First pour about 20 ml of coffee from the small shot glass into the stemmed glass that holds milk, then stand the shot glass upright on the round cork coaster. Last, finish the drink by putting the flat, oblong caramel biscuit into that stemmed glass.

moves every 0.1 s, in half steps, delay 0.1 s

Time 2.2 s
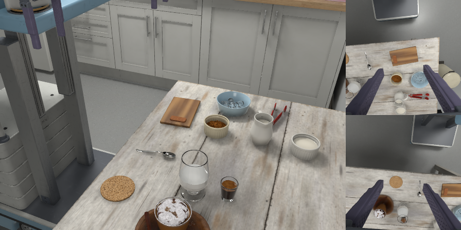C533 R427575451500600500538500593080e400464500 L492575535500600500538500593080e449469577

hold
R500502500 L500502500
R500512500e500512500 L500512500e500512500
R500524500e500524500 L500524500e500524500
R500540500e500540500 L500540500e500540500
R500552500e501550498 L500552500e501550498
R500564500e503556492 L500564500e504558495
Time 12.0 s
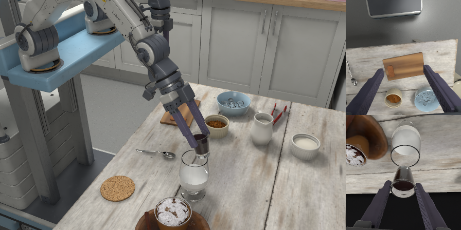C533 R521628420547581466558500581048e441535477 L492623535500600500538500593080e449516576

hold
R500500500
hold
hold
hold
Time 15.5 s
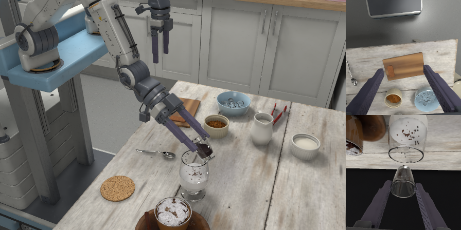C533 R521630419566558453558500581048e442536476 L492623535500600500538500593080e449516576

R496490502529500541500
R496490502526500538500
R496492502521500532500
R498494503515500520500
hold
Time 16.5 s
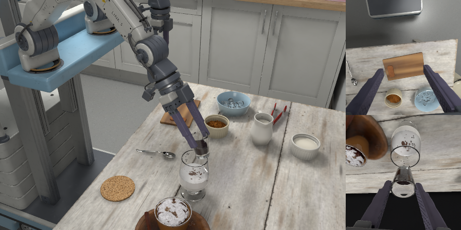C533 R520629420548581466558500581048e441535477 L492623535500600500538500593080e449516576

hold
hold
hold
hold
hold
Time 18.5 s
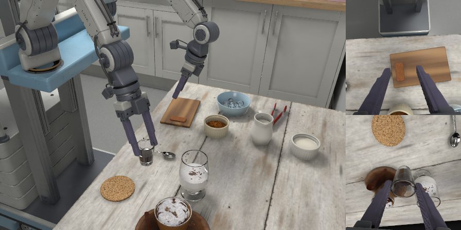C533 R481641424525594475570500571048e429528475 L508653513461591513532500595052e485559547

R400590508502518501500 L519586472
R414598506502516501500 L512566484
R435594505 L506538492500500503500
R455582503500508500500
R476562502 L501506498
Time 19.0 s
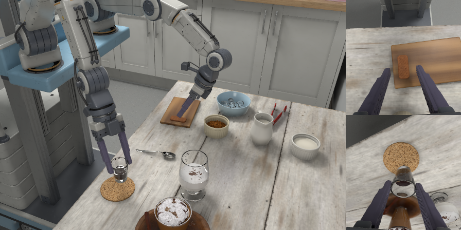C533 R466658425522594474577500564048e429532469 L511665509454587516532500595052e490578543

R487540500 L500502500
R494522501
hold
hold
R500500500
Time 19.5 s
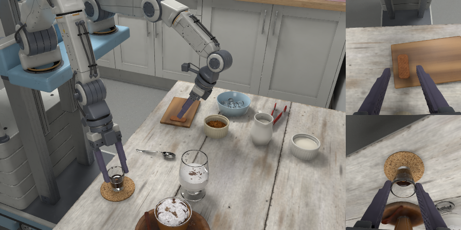C533 R463665425522594473578500563048e432537464 L511666509454587516532500595052e490579543

hold
hold
R500500500500500500524 L500508500500500500488
L500516500
R500488500 L501530498
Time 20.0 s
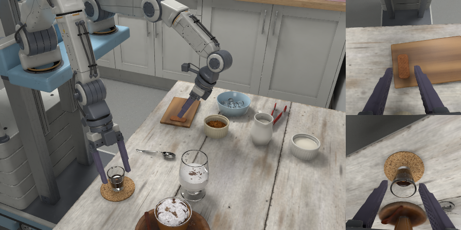C533 R463665425522594473578500563072e432537464 L511666509454587516532500595040e490580543

R500472500 L501538498
R500440500 L500536500
R500414500 L500530500
R500394500
R500390500
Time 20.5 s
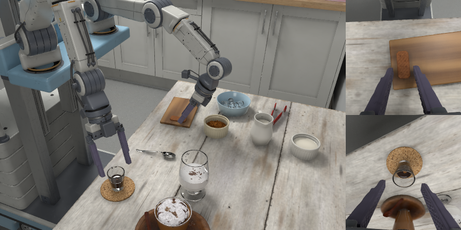C533 R463653425522594473578500563072e427530470 L511673509454587516532500595040e491585542

R500408500
R500430500
R500460500
hold
hold
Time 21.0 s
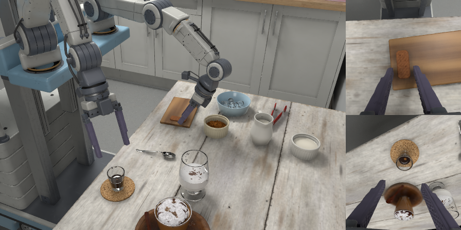C533 R463640425522594473578500563072e421523477 L511673509454587516532500595040e491585542

hold
hold
L500500500500500500497
hold
L500500500500500500497
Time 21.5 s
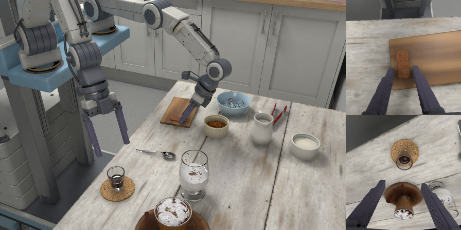C533 R463640425522594473578500563072e421523478 L511673509454587516532500595037e491585542

hold
L500500500500500500497
hold
L499500502500500500497
hold
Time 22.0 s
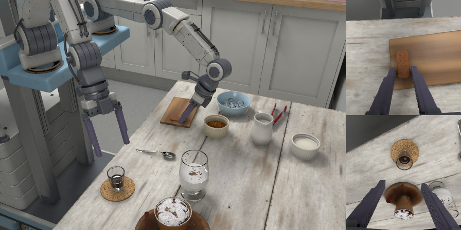C533 R463640425522594473578500563072e421523478 L511673509454587516532500595028e491585542

L500500500500500500497
hold
L500500500500500500497
hold
hold
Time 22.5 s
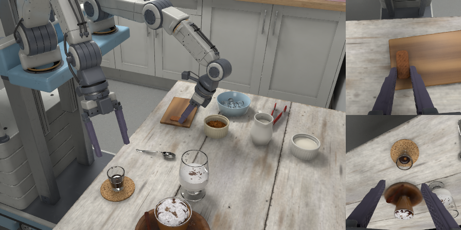C533 R463640425522594473578500563072e421523478 L511673509454587516532500595026e491585542

hold
L501486498
L501470493500502497500
L503444477499506492500
L505426458498512483500
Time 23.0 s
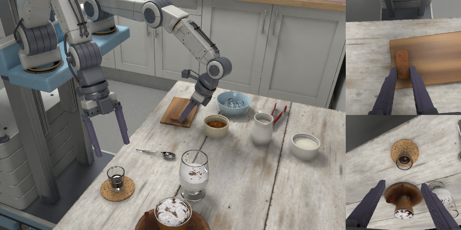C533 R463640425522594473578500563072e421523478 L511669508455588516533500595026e490582542

L507422442493518474500
L510428432485520468500
L508440428479522466500
L510448426477524464500
L511452425476524463500
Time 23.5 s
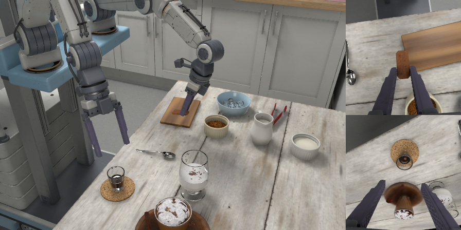C533 R463640425522594473578500563072e421523478 L513657497473596513543500590026e484571539

L510454422476524463500
L512456420474524465500
L510456419474524465500
L510456416473524466500
L508456412469524468500
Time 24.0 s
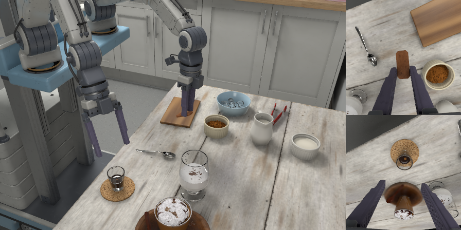C533 R463640425522594473578500563072e421523478 L515648481499600498558502581026e475559537

L509458411467524471500
L507460409465524473500
L507460407465524473500
L506460405467524471500
L506460405467524471500
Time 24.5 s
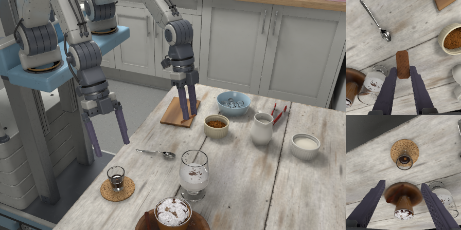C533 R463640425522594473578500563072e421523478 L516640463516595475571506570026e469553537

L506460405465522470500
L507462404465522470500
L505464402465522470500
L506466401466522469500
L503468398468520470500
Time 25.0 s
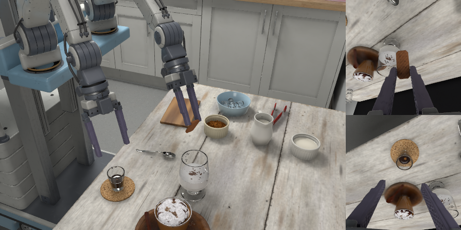C533 R463640425522594473578500563072e421523478 L518633444529582451583505556026e465553535

L502472390471518472500
L503480388476516479500
L501494404
L501506434491508493500
L500510464
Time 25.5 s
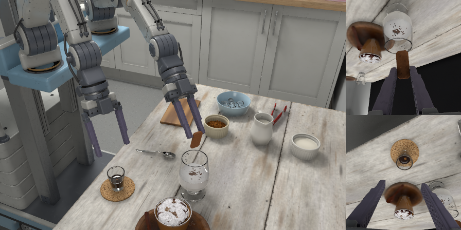C533 R463640425522594473578500563072e421523478 L518629422534568435589500546026e464566527

hold
hold
hold
hold
L500508500
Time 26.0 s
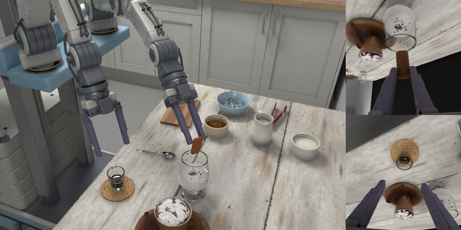C533 R463640425522594473578500563072e421523478 L518630420534567433589500545026e465569526

L500520500
L500540500
L500558500
L500568500
L500570500
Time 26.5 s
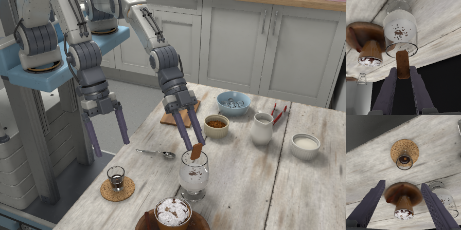C533 R463640425522594473578500563072e421523478 L518636420534567433589500545026e465571526

L500556500
L500542500
L500524500
hold
hold
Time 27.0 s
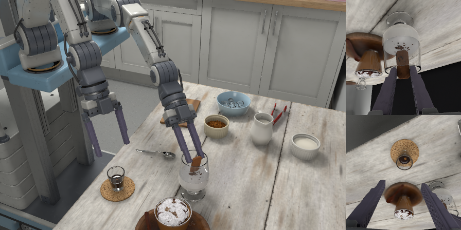C533 R463640425522594473578500563072e421523478 L518646420534567433589500545026e466578524

hold
L500500500500500500505
hold
hold
hold
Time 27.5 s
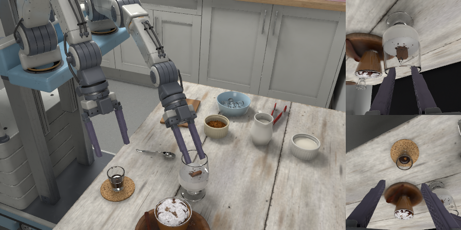C533 R463640425522594473578500563072e421523478 L518646420534567433589500545031e466578524

hold
hold
hold
L499492504
L497482508
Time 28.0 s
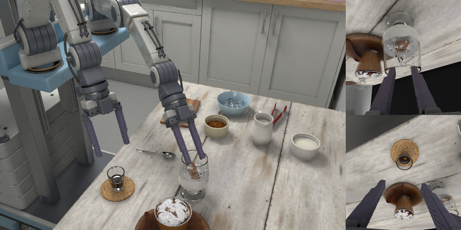C533 R463640425522594473578500563072e421523478 L518646420534567433589500545031e466578524

L493462515
L489442524
L483420532
L480404538
L480404538
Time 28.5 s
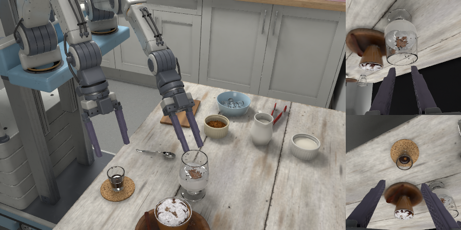C533 R463640425522594473578500563072e421523478 L516636424534566433589500545031e464568527

L483414535
L486436527
L491454518
L494474511
hold
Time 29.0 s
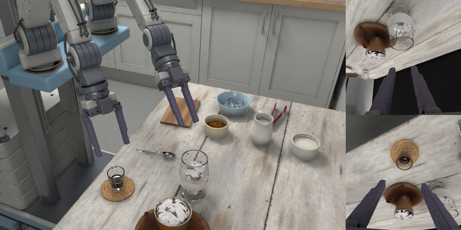C533 R463640425522594473578500563072e421523478 L513621430534566433589500545031e461551533

hold
hold
hold
hold
hold
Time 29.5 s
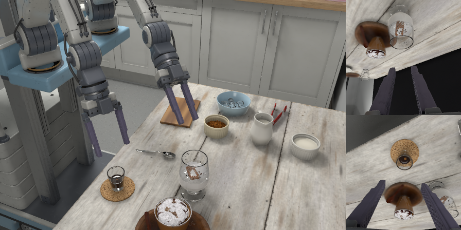C533 R463640425522594473578500563072e421523478 L513621430534567433589500545031e461551534

hold
hold
hold
hold
hold
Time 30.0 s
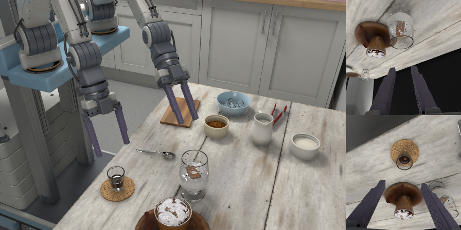C533 R463640425522594473578500563072e421523478 L513621430534567433589500545031e461551534

hold
hold
hold
hold
hold
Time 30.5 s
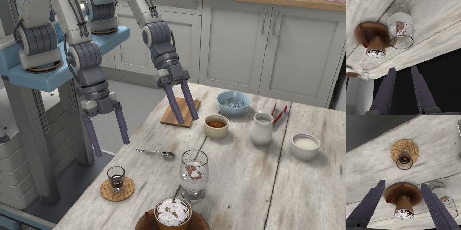C533 R463640425522594473578500563072e421523478 L513621430534567433589500545031e461551533

hold
hold
hold
hold
hold
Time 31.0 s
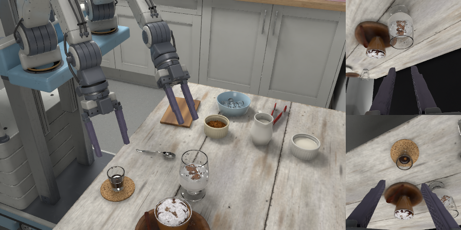C533 R463640425522594473578500563072e421523478 L513621430534567433589500545031e461551533

hold
hold
hold
hold
hold
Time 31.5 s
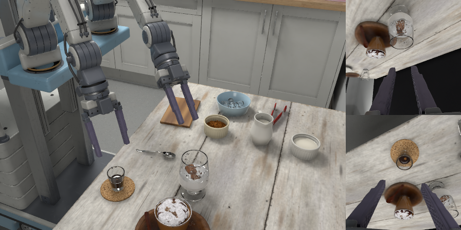C533 R463640425522594473578500563072e421523478 L513621430534567433589500545031e461551533

hold
hold
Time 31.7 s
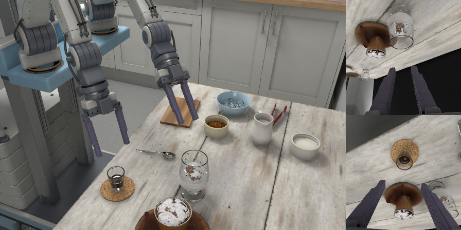C533 R463640425522594473578500563072e421523478 L513621430534567433589500545031e461551533

hold
hold
hold
hold
hold
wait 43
done
